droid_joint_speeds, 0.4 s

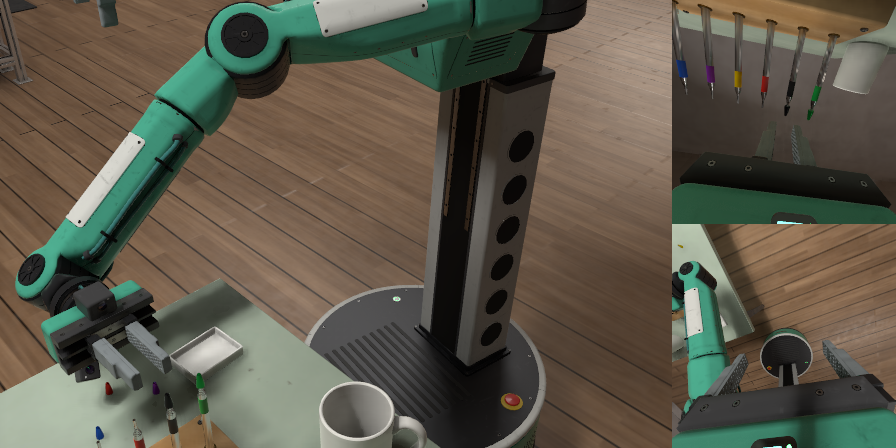R joints 109 26 -88 93 -73 99 -112, 578 -78 386, 0 0 -100, 0 -100 0, 110. L joints 82 -24 132 44 -36 90 126, 707 358 151, -17 98 6, -99 -17 0, 23. Torso joints 658. Camera 828 891 675, -45 -69 -56, -84 55 0

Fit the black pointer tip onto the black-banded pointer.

[0.00, 0.00, 0.00, -0.01, 0.00, 0.00, 0.00, 0.00, 0.42, 0.00, 0.48, 0.31, -0.40, 0.02, 0.07, 0.35, -0.004]
